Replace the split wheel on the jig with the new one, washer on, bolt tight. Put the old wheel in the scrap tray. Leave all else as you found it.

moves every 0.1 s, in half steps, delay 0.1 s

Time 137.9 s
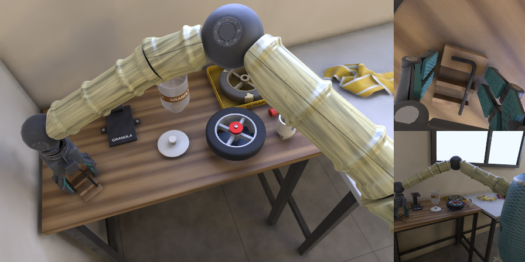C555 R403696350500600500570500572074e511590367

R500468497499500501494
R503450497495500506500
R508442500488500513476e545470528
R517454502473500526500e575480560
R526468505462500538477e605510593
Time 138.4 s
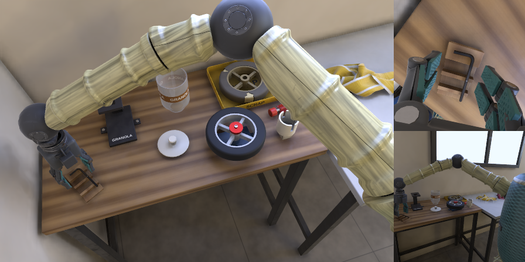C555 R404687350495600495570507571057e517586370

R527490506460500539500
R523506505463500534496
R516518501475500523500
R508522500488500510500
R503514500
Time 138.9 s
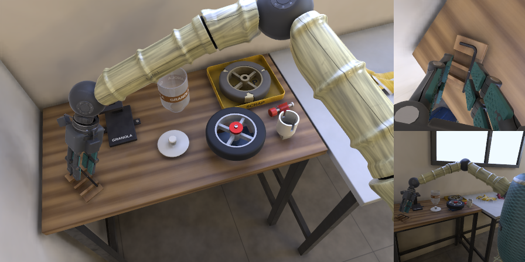C555 R409685351467588466561548563032e540595391

R500508500499500501500
hold
hold
R501498499500500500492
R500502497
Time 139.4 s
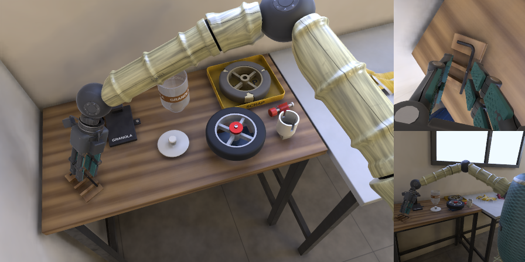C555 R410687351465587464560550562032e541597393

R501506499500498500490
R501510499
R503508500500498500500
R503508500
R501508499
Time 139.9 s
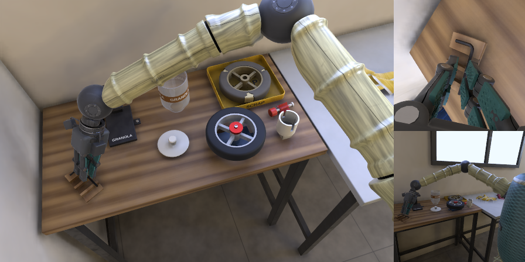C555 R410689351466587464560550563016e541598393

R500510497
R499510499
R500510500
R501510499
R503510500
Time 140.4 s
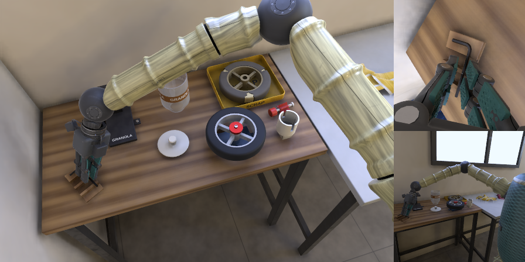C555 R410692351466587464559550563016e540600393

R500500500
hold
hold
hold
R500500497
